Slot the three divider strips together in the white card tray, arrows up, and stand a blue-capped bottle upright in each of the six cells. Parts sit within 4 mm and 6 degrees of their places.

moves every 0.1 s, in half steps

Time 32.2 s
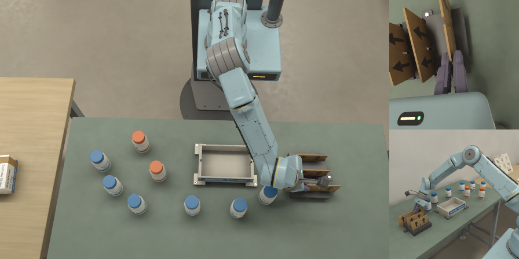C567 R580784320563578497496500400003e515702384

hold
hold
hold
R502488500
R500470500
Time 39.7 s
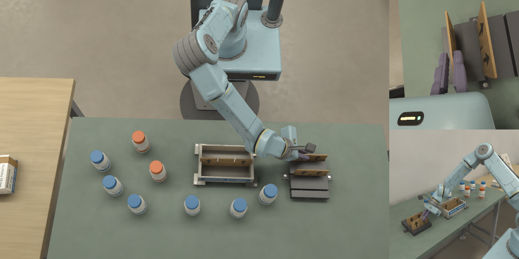C567 R583783345580559496496499400003e495701389

hold
hold
hold
R500488500
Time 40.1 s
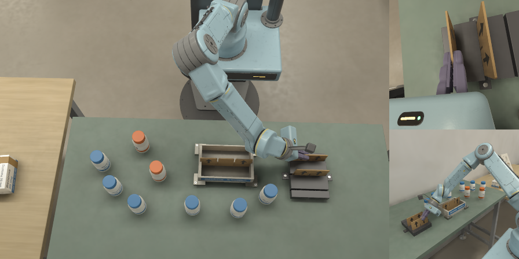C567 R583783345580559496496499400002e495701389

R498472500
R494444501
R486426500
R472424502500506500500
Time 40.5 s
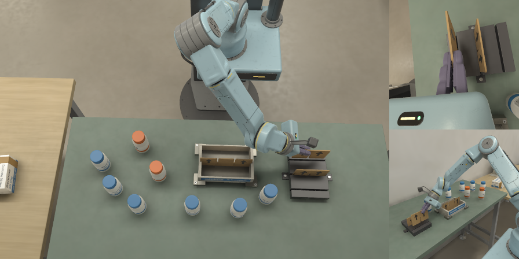C567 R580770345580560495495499400002e496692395

R458438503500514498500
R458458501502524498500
R461476498500532500500
R461486498500538500500e466480540
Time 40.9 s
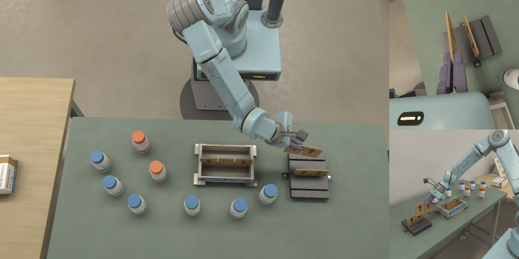C567 R571762345578559480475499403002e492683406

R457490499500538500500e457490537
R451492498500538500500e449496537
R449494498500538500500e436510533
R443496499500538500500
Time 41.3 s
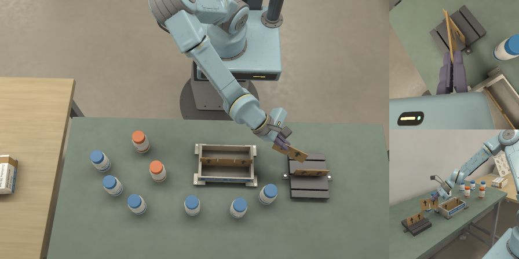C567 R562760345570559460451500413002e481682414

R443500501500536500500
R442500503500536500500
R439498502500538500500
R439498500498538500500
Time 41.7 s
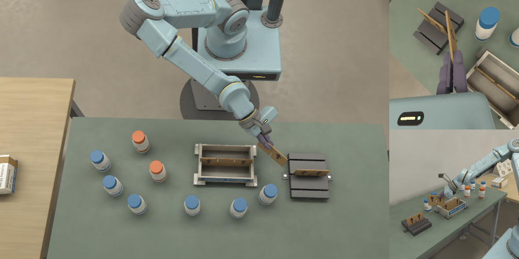C567 R547760345555559441426500432002e459696418

R441500501498538500500
R439500502500538500500
R439500502500538500500
R441500501500538500500e485500521
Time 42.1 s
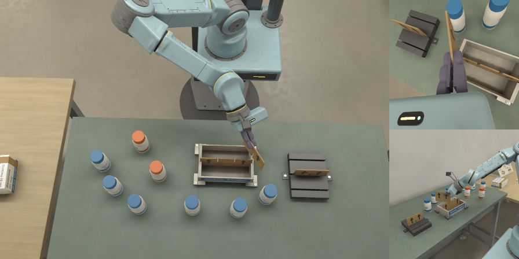C567 R534760345536559427410500456002e452701423

R444500503500538500500e493496517
R448502502500538502500e502488512
R450502504500538502500
R454502503500538500500
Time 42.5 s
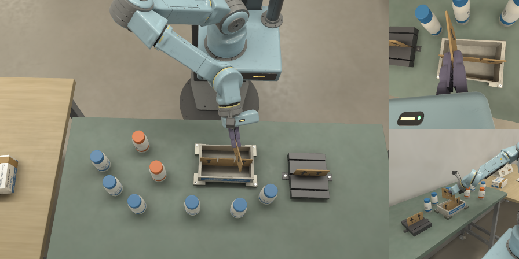C567 R522760346513559420401500484002e452698426

R456502503500536500500
R456504503500530502500
R456506505500522500500e502492510
R462510504500512500500e487508510
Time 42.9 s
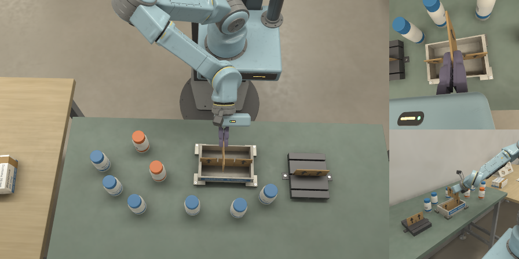C567 R513761347497559419400500504002e454694428

R474514502e485516506
R488510502
R496504501
hold
hold
